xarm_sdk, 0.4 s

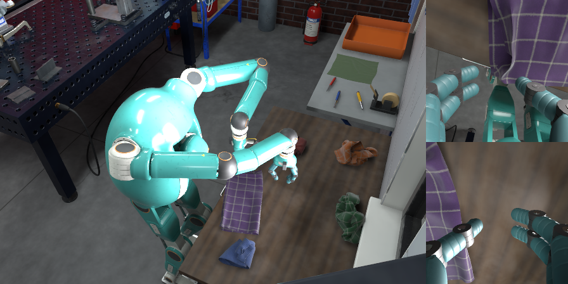R 468 155 884, 0 1 -100, 97 25 1, 33, tips 0 -26 146, 12 25 147, -12 25 146. L 257 193 869, -1 1 -100, 26 -97 -1, 43, tips 0 31 146, 12 -29 147, -12 -29 147. Base. Camera 669 -844 2078, -33 63 -70, 91 42 -4
right.set_servo_cartesian([468.3, 154.7, 884.4, 179.6, -0.4, 104.6])
right.set_gripper_position(224)
right.move_thumb(0.0, -25.8, 145.7)
right.move_index(11.5, 24.5, 146.5)
right.move_middle(-11.5, 24.5, 146.5)
left.set_servo_cartesian([256.8, 192.5, 869.1, -179.3, 0.4, 15.2])
left.set_gripper_position(289)
left.move_thumb(0.0, 30.5, 145.5)
left.move_index(11.5, -29.4, 147.1)
left.move_middle(-11.5, -29.4, 146.9)
base.move(0.0, 0.0, 0.0)

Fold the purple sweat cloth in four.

right.set_servo_cartesian([464.8, 157.9, 886.3, 179.4, -0.1, 104.6])
right.set_gripper_position(226)
right.move_thumb(0.0, -25.8, 145.9)
right.move_index(11.5, 24.9, 146.6)
right.move_middle(-11.5, 24.9, 146.5)
left.set_servo_cartesian([253.6, 195.4, 869.5, -179.6, 0.2, 15.2])
left.set_gripper_position(288)
left.move_thumb(0.0, 30.7, 145.5)
left.move_index(11.5, -29.6, 147.0)
left.move_middle(-11.5, -28.8, 146.8)
base.move(-61.2, 49.3, -0.2)
